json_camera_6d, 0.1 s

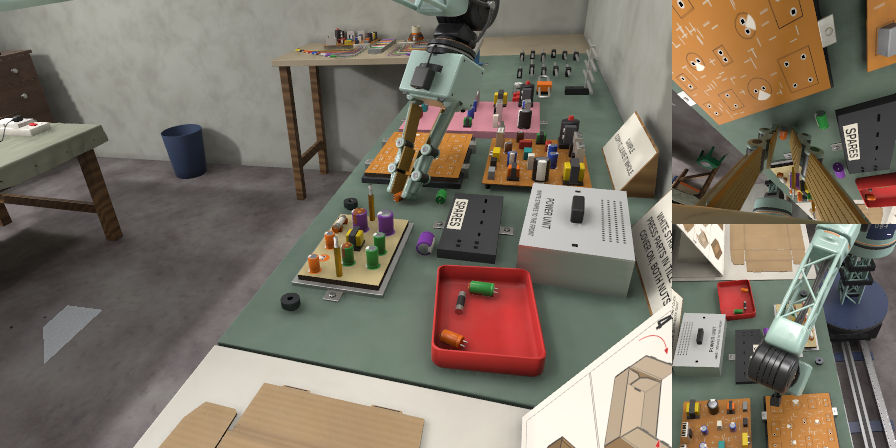R 130 -75 926, -31 94 14, 64 32 -70, 25. Camera 417, -9 -87 -48
{"arm": {"position": [0.130, -0.075, 0.926], "rotation": [0.705, 0.127, 0.698, 0.638, 0.318, -0.702], "gripper": 0.025}}

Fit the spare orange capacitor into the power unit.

{"arm": {"position": [0.130, -0.075, 0.926], "rotation": [0.705, 0.119, 0.699, 0.638, 0.323, -0.699], "gripper": 0.007}}
